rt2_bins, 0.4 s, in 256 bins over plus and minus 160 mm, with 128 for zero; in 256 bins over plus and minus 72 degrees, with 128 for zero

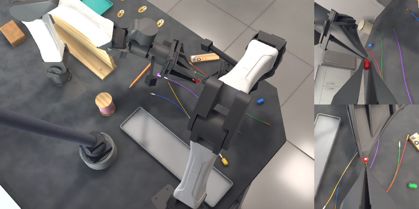R 342 -78 120, -33 48 -81, 84 55 -2, 2. L 322 -51 122, 51 -79 -34, -43 11 -89, 11. Camera -44 -473 1073, 22 40 -89, 77 -64 -9

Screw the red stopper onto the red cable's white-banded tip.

0 128 127 128 128 128 128 255 128 128 127 131 123 126 226
